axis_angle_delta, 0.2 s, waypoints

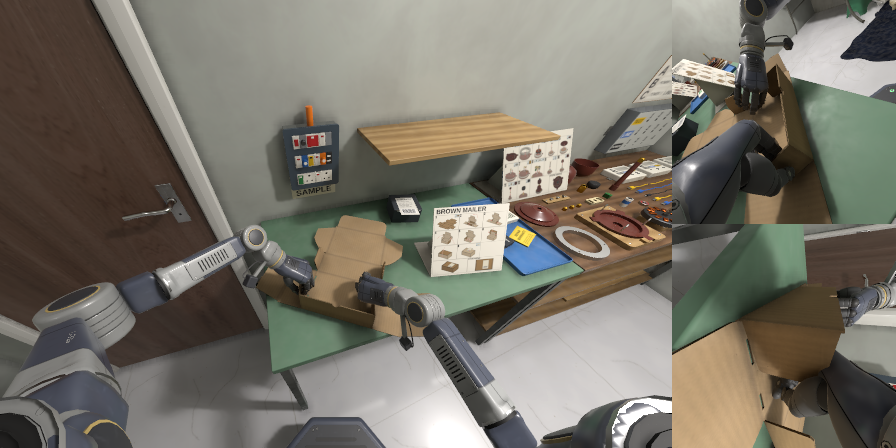R 509 -107 18, 73 -8 -68, 10 99 -2, 0, tips 11 51 120, 21 41 121, 5 56 126, -12 45 120, -27 50 109. L 479 109 40, -4 0 -100, 7 100 -1, 0, tips 16 -41 124, 17 -53 125, 3 -52 124, -13 -50 121, -27 -49 109. Base. Head 0 43. Camera 115 1 668, 73 0 -68, 0 -100 0

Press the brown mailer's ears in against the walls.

right position: 0.1 0.0 -0.6; rotation: -0.25 -0.94 0.22 1.8; thumb: 0.5 -0.6 0.2; index: 0.0 1.4 0.4; middle: -0.1 0.2 -0.1; ring: -0.1 1.1 0.1; little: -0.1 1.0 0.1
left position: 0.0 0.0 -0.1; rotation: 0.59 -0.78 0.20 0.2; thumb: 0.1 -2.6 -1.3; index: 0.2 1.7 -0.8; middle: 0.1 0.6 -0.3; ring: 0.1 0.3 -0.1; little: -0.1 -0.1 0.0
base: 0.0 0.0 0.0
